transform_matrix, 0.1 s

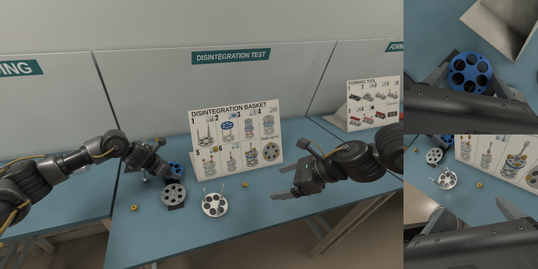R 495 -210 146, 28 55 -79, 89 -46 0, 110. L 619 183 24, 43 -40 -81, -68 -73 0, 95. Base. Camera 137 8 585, 80 7 -59, 9 -100 0
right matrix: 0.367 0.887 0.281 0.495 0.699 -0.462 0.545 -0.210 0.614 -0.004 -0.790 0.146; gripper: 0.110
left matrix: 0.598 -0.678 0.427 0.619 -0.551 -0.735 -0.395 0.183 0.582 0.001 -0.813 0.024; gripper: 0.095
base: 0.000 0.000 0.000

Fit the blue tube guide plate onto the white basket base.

right matrix: 0.367 0.887 0.281 0.495 0.699 -0.462 0.546 -0.210 0.614 -0.004 -0.789 0.146
left matrix: 0.599 -0.678 0.427 0.619 -0.551 -0.735 -0.395 0.182 0.582 0.002 -0.813 0.024; gripper: 0.084
